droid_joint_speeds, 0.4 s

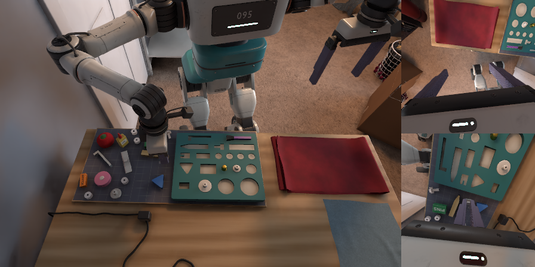R joints 89 65 -87 108 -90 93 -41, 434 -323 71, 1 -1 -100, 99 -10 1, 11. L joints 122 50 -93 110 -62 103 -117, 380 213 249, 0 0 -100, 0 -100 0, 128. Torso joints 233. Camera 786 -287 702, -55 13 -83, 23 97 0

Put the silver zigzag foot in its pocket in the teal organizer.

[-0.10, -0.29, -0.01, 0.20, -0.08, -0.06, 0.79, 0.94, 0.00, 0.00, 0.00, 0.00, 0.00, 0.00, 0.00, 0.00, 0.000]
